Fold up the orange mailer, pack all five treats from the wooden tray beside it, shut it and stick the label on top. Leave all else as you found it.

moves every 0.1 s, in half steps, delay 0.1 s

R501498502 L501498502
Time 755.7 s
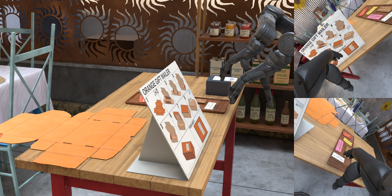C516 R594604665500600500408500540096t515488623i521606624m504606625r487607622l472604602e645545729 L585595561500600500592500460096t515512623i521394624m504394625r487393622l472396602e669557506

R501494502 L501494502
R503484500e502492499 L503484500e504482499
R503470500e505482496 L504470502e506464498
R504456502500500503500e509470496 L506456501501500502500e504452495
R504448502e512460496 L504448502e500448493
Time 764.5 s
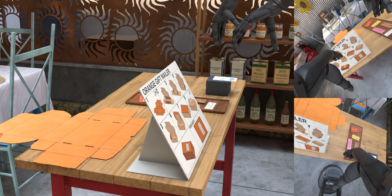C516 R574553631534587464430549552096t515488623i521606624m504606625r487607622l472604602e625514691 L581549557499600500593501463096t515512623i521394624m504394625r487393622l472396602e662508500

B550524535
B555527539
B559529542
B560530543
B559530542
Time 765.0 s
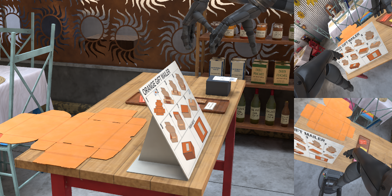C516 R542554612539587469424549542096t515488623i521606624m504606625r487607622l472604602e584514678 L559550539500600500597500476096t515512623i521394624m504394625r487393622l472396602e649507494

B558530541
B554527538
B549524535
B542520530
B533516524
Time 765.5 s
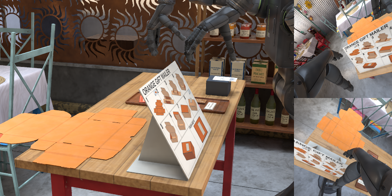C516 R513555586543587475419549531096t515488623i521606624m504606625r487607622l472604602e548514660 L541550517500600500600500491096t515512623i521394624m504394625r487393622l472396602e638507486

B525512518
B515507510
hold
hold
hold
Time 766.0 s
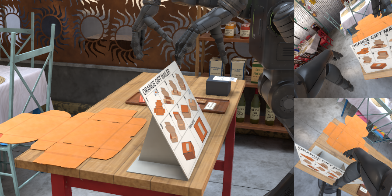C516 R505554578544587477417549527096t515488623i521606624m504606625r487607622l472604602e539514655 L536550510500600500600500495096t515512623i521394624m504394625r487393622l472396602e635507484

hold
hold
hold
hold
hold
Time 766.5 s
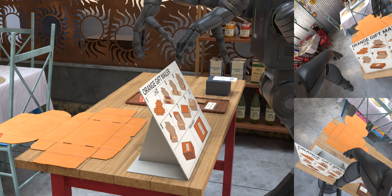C516 R506554578544587477417549527096t515488623i521606624m504606625r487607622l472604602e539514654 L536550510500600500600500495096t515512623i521394624m504394625r487393622l472396602e635507484

hold
hold
hold
R502522499t500504501i500496501m500496500r500496500l500497502e502498499
R505546496t500510501i500490501m500490500r500490500l500493504e498508501
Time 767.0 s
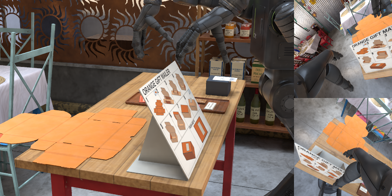C516 R506554578544587477417549527096t515488623i521606624m504606625r487607622l472604602e539514654 L537550510500600500600500495096t515512623i521394624m504394625r487393622l472396602e635508484

R506560495t500510501i500488501m500488500r500488500l500491504e497518502
R509558496t500512500i500488500m500488500r500488500l501491504
R514554495t500512500i500489500m500488500r500488500l501492503
R517550493t500512500i500489500m500488500r500488500l500491502
R519546491t500513500i500489500m500488500r500488500l500491501
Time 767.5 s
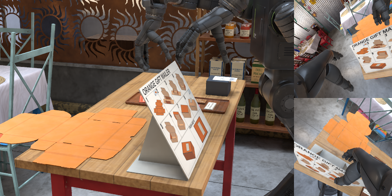C516 R508568576544587477417549527067t515506624i521587626m504588625r488588622l473591608e538520655 L537550510500600500600500495096t515512623i521394624m504394625r487393622l472396602e635507484

R521546492t500505500i500499500m500499500r500495500l500494500
R518540494t501515498i500494499m500497499r500496500l500494500
R516532495t500501500i500497500m500496500r500497500
R510518497t500505500i500496500m500497500
Rt501515497i500490499m500493499r500499500
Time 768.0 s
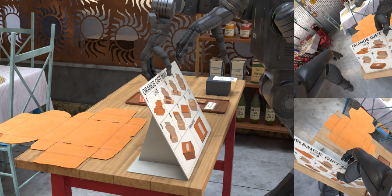C516 R513579574544587477417549527044t516519624i521577625m504579625r488578622l472580609e537525655 L537550510500600500600500495096t515512623i521394624m504394625r487393622l472396602e635507484

Rt500501500i500498500m500499500
Rt499494500i500502500
Rt499489502
hold
hold
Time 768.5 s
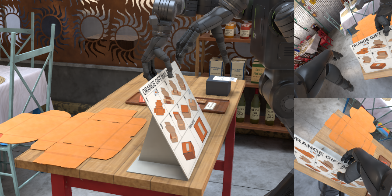C516 R513579574544587477417549527045t515517625i521577625m504577625r488577622l472580609e537525655 L537550510500600500600500495096t515512623i521394624m504394625r487393622l472396602e635507484

R501498504
R501496504
hold
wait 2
Rt500504500i500498500m500498500r500497500l500496500
Rt500507500i500495500m500495500r500495500l500494500
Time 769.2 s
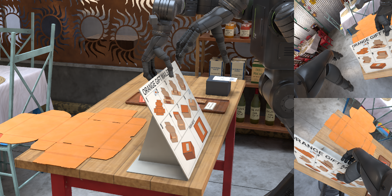C516 R513579574544587477417549527044t515518625i521576625m504577625r488577622l472579609e537525655 L537550510500600500600500495096t515512623i521394624m504394625r487393622l472396602e635507484

Rr500495500l500494500
Rt500505500i500495500m500495500r500495500l500494500
Rt500505500i500496500m500495500r500495500l500495500
Rt500505500i500496500m500495500r500495500l500495500
Rt500505500i500496500m500495500r500495500l500495500
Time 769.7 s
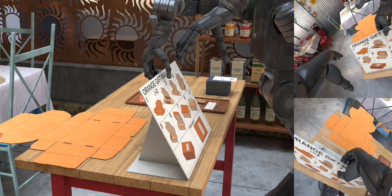C516 R513579574544587477417549527027t515527625i521569625m504568625r488569622l472569609e537525655 L537550510500600500600500495096t515512623i521394624m504394625r487393622l472396602e635507484

Rt500505500i500496500m500495500r500495500l500495500
Rt500505500i500496500m500495500r500495500l500495500
Rt500505500i500496500m500495500r500495500l500495500
Rt500505500i500495500m500495500r500495500l500495500
Rt500505500i500495500m500495500r500495500l500495500
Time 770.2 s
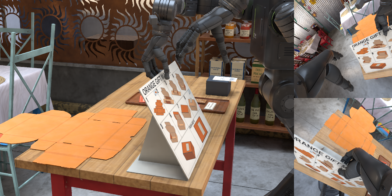C516 R513579574544587477417549527013t515534625i521562625m504561625r488561622l472561609e537525655 L537550510500600500600500495096t515512623i521394624m504394625r487393622l472396602e635507484

Rt500506500i500495500m500495500r500495500l500495500
Rt500506500i500495500m500495500r500494500l501495500
Rt500506500i500495500m500499500r500494500l501495500
Ri500495500m500501500r500497500
Rt500502499i500495500r500500499
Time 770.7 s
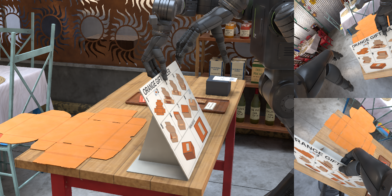C516 R513579574544587477417549527001t515540626i521555626m504557625r487555623l472555609e537525655 L537550510500600500600500495096t515512623i521394624m504394625r487393622l472396602e635507484

Rt500509497i500497499m500497499r500497499l500499500
Rt502521491i499491496m500494498r501496498
Rt504532484i499485492m500491496r501495498l501498499
Rt504534482i499483492m501492496r501494497l501497499
R500498503m501492496
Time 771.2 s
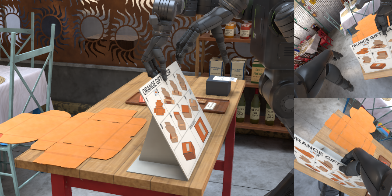C516 R513579574544587477417549527000t516542624i523554625m504555625r488554622l472554609e537525655 L537550510500600500600500495096t515512623i521394624m504394625r487393622l472396602e635507484

R500492503500500500500
R500480503r501496498
R500464503i493483492
R501450502
R501438502
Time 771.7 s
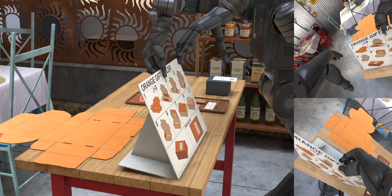C516 R513573574544587477417549527000t518541625i528553625m505554624r488554621l473552609e538522655 L537550510500600500600500495096t515512623i521394624m504394625r487393622l472396602e635507484

R501430502i491483491r500497499l500499500
R502426503e510456493
R501426504e513446491
R501442502t502534482i494482491l502499500e513456491
R501468502
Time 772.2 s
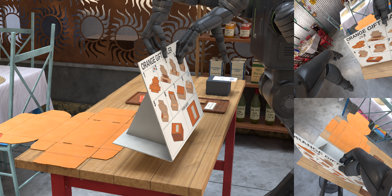C516 R513557574544587477417549527000t516542625i524554625m505554624r488553621l473552609e540512654 L537550510500600500600500495096t515512623i521394624m504394625r487393622l472396602e635507484

R501490502l499499500
Ri500482492r500497499
hold
R500498510
R496496545
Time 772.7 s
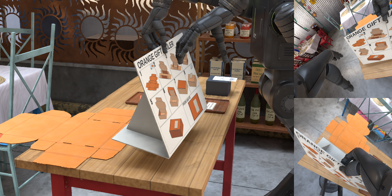C516 R513556574544587477417549527000t514542624i520555625m505554624r488552621l473550609e540511654 L537550510500600500600500495096t515512623i521394624m504394625r487393622l472396602e635508484

R491494586
R487492611499500498500
R487492615e497500601
R488492613e504494594
R488492610t506533483i499481491
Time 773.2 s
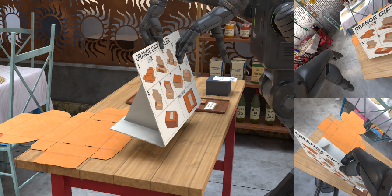C516 R510555598544587476417549526000t515542624i520555625m505554624r488552621l473551609e538511677 L536550511500600500600500495096t515512623i521394624m504394625r487393622l472396602e635507484

R490494609
R490494609
R487492611i494480490
R488492613
R490494611e533506582
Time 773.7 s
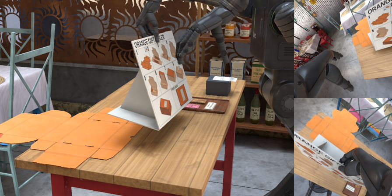C516 R507554625544587476417549526000t517542625i523554625m505554624r487553621l472551609e543513700 L537550510500600500600500495096t515512623i521394624m504394625r487393622l472396602e635507484

R492494612e536502577
R494494611e540504575
R497494608e542508571
R500494609e545510569
R501496610e547510565
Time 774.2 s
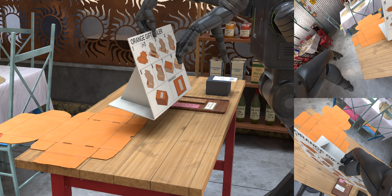C516 R506554652544587476417549526000t517542625i522555625m505554624r488552621l473551609e553515718 L537550510500600500600500495096t515512623i521394624m504394625r487393622l472396602e635507484

R503496609e549510561
R506496610t503533482e552510558
R508498610
R512496608
R514498608
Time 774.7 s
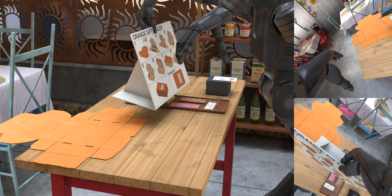C516 R508553679544587476417550526000t516542624i522555625m505554624r488552621l473551609e566518733 L537550510500600500600500495096t515512623i521394624m504394625r487393622l472396602e635508484

R516500607
R518500606
R520500606e556508536
R523500607e559506534
R525500606
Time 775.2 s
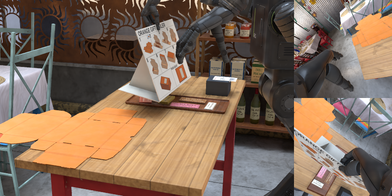C516 R513554705544587476417549526000t516542624i522555625m505554624r488552621l473551609e580521742 L537550510500600500600500495096t515512623i521394624m504394625r487393622l472396602e635508484

R528502606
R529502605
R531502604
R531502604t502533483
R531502604
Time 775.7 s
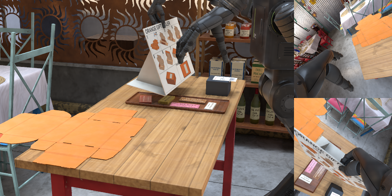C516 R520555731544587476417550526000t516542625i522555625m505554624r488552621l473551609e593525748 L537550511500600500600500495096t515512623i521394624m504394625r487393622l472396602e635508484

R531502604
R534502604
R532502602e526496506
R531502604
R531502604
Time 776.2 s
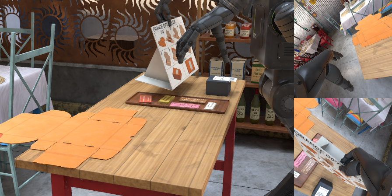C516 R529556757544586476417550526000t516542625i522555625m505554624r488552621l473551609e600525750 L537550511500600500600500495096t515512623i521394624m504394625r487393622l472396602e635507484

R531502604
R531502601
R528506596
R526512587r500499500
R519522570
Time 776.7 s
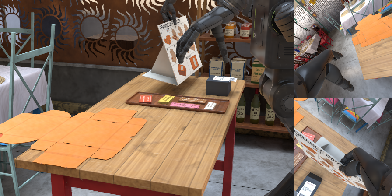C516 R537558782544586476417550526000t516542625i522555625m505554624r487552621l473551609e598525749 L537550511500600500600500495096t515512623i521394624m504394625r487393622l472396602e635507484

R514536549
R506552525
R500560510
R495556504
R491548501
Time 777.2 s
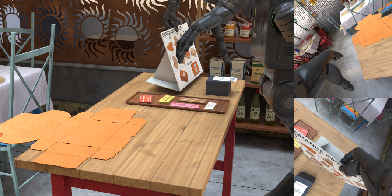C516 R539571790545586476417550526000t516542625i522555625m505554624r487553622l473551609e597528749 L537550511500600500600500495096t515512623i521394624m504394625r487393622l472396602e635507484

R486534501i498479489r501497499
R481524501
R480520502
R481522504i500480491
hold
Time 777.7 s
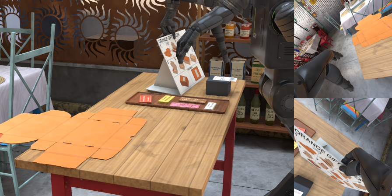C516 R535578791544586476417550526000t515542624i519555625m504554624r488553622l472551609e591530748 L537550511500600500600500495096t515512623i521394624m504394625r487393622l472396602e635507484

R494506499
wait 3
Rt502517493i500489496m500496498r500499500
Rt500501500i500500501m500499500r500500501
R497500500t500499500i500501500m500501500r500501500l500501500
Rt500499500i500501500m500502500r500502499l500502500
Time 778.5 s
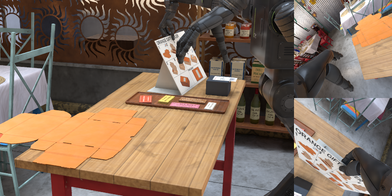C516 R534579791544586476417550526000t515540625i519556626m504555625r488553623l472551609e590530747 L537550511500600500600500495096t515512623i521394624m504394625r487393622l472396602e635507484

Rt500499499i500502499m500503500r500503499l500503500
Rt500499499i500503499m500503500r500504500l500504500
Rt500490499i500508500m500508500r500509500l500510500
R499498498t500482499i501513500m500513500r500511500l499516500
Rt500480499i501516500m500516500r500514500l499516501
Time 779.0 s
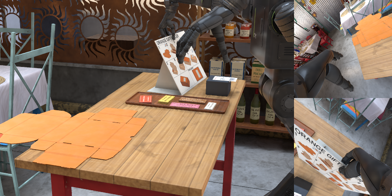C516 R534579791544586477417550526018t515531624i519564625m504564625r488563622l472562609e590530747 L537550511500600500600500495096t515512623i521394624m504394625r487393622l472396602e635507484

Rt500485500i501513500m500515501l500516500
Rt500493500i501507500m500508500r500511500l501511500
Rt500498501r500507500
hold
hold
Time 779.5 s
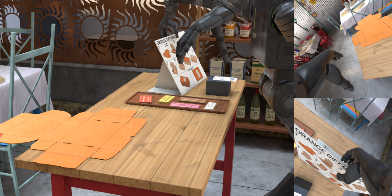C516 R534579791544586476417550526045t515517625i521577625m504577625r488577622l473579610e590530747 L537550511500600500600500495096t515512623i521394624m504394625r487393622l472396602e635507484

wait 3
R497496500
R490488490
R476474470
R463462453e503484500 Le500500500
R458458446
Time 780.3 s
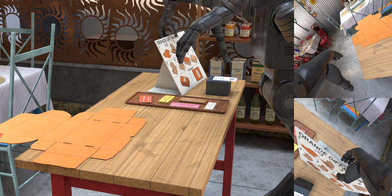C516 R530575787544587477417550527045t515517625i521577625m504577625r488577622l473579610e590529747 L537550511500600500600500495096t515512623i521394624m504394625r487393622l472396602e635507484

R459458441500498503500
R465464434500494503500
R471468422499490506500 L490512507500504500500
R476474409500484510500 L475534520501514502500
R479476396498480514500 L464554531501520502500
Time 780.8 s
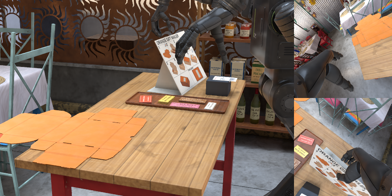C516 R522567769542588480414546521045t515517625i521577625m504577625r488577622l473579610e593527748 L535552512500600500600500491096t515512623i521394624m504394625r487393622l472396602e632509483

R480480388498476514500 L458562533501522502500
R482482387498476514500 L458562533501522502500
R484486386498476514500e517498503 L458562533502524503500
R483490389496476515500e512496503 L460562534501524504500
R484496390496476515500 L460560534501522504500
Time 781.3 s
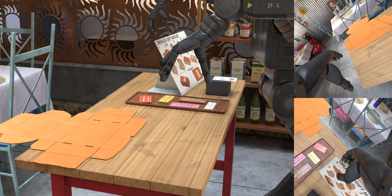C516 R517563742534593487406535502045t515517625i521577625m504577625r488577622l473579610e599527750 L525568521498600501596502472096t515512623i521394624m504394625r487393622l472396602e619517478

R484506393498476514500 L461560535502522503500
R485514395498476514500 L459560535502522503500
R485522397498478514500 L459562535501522502500
R486528399498478514500 L459560535500522503500
R487538401498478514500 L461560535500522503500
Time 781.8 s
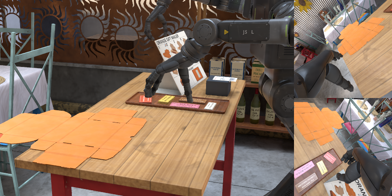C516 R513567716525597492404523483045t515517625i521577625m504577625r488578622l473579610e597529749 L515583530497600503589504454096t515512623i521394624m504394625r487393622l472396602e604530477

R487546401498478514500 L460560537501522504500
R488552402498478514500e475508493 L460562537502522503500
R488558405498478514500e467508489 L460560537502524503500
R488558405498480514500e467512489 L460560534501524504500
R488560405498480514500e459516485 L461560535500522503500
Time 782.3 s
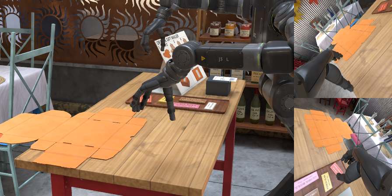C516 R510580692515599495407512465045t515517625i521577625m504577625r488578622l473579610e590532747 L505599539495600505578507437096t515512623i521394624m504394625r487393622l472396602e591545481

R488558405498480514500 L461560535500522503500
R488560405498478514500 L460560537502522503500
R488562405498478514500 L468548528502518503500
R489560407498480514500 L485524516
R489560404498480514500
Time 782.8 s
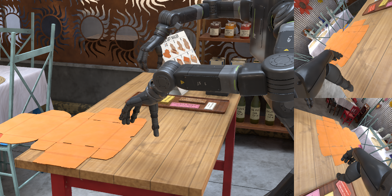C516 R505596668504600495414501448045t515517625i521577625m504577625r488578622l473579610e577538741 L497612546494600507567509426096t515512623i521394624m504394625r487393622l472396602e581557487

R491558405498480514500
R492560404498478514500
R491560405499478516500e446540450
R491546427499484513500
R495522462499492506500
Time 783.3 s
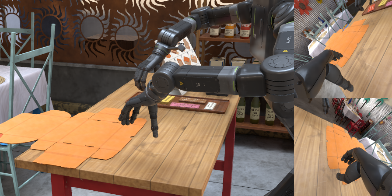C516 R502610645494600494425492434045t515517625i521577625m504577625r488578622l473579610e564547730 L497611546494600507567509426096t515512623i521394624m504394625r487393622l472396602e581557487

hold
hold
hold
hold
hold
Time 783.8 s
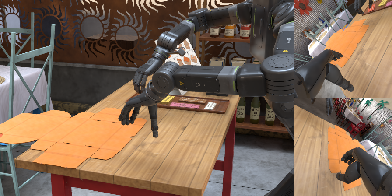C516 R502611644494600494426491434045t515517625i521577625m504577625r488578622l473579610e563548729 L497611546494600507567509426096t515512623i521394624m504394625r487393622l472396602e581557487

hold
R503498500 L503496500
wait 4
Li499500500m500507500r500502500
Li497500500m500533494r500520501l501508504
Li495500500m501555473r501551487l503537506
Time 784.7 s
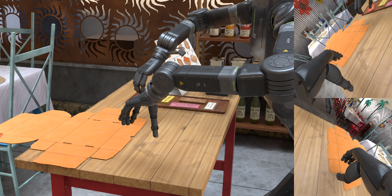C516 R502611644494600494426491434045t515517625i521577625m504577625r488578622l473579610e563548729 L497611546494600507567509426096t515512623i520394624m504406625r487399622l472397603e582557487

Li495500500m502550457r502562457l507561486
Lm502527461r502541448l506553460
Lr502515463l504526456
Lm500503492r501501487l500504474
Lm500501495l500500492
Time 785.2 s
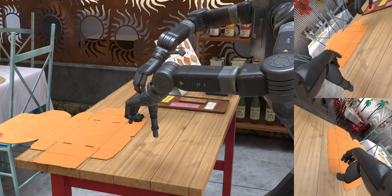C516 R502611644494600494426491434045t515517625i521577625m504577625r488578622l473579610e563548729 L497611546494600507567509426072t515512623i515395624m506456578r490460570l478462565e582557487

Lm500500496r500499496l501500495
Rt501498500i500502501m500498500 Ll501499496
Rt501492501i499510502m500487494r500493498l500498500 Lr500500498l500499497
Rt500482501i497518501m500475479r501473484l503482496 Lr500500499
Rt500477499i495523498m501471461r502464464l506463479
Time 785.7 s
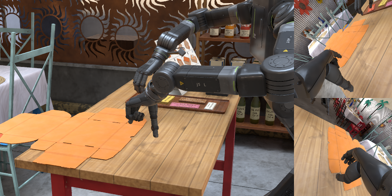C516 R502611644494600494426491434052t515509626i520587627m504563617r488566617l474573609e563548729 L497611546494600507567509426072t515512623i515395624m506456574r490460567l479461560e582557487

Rt500479497i496518496m502481458r502473451l505465461
Rm501492476r501490462l503480460
Ri499503499m501497491l501496475
Rm500500496r500501496
Rr500500499
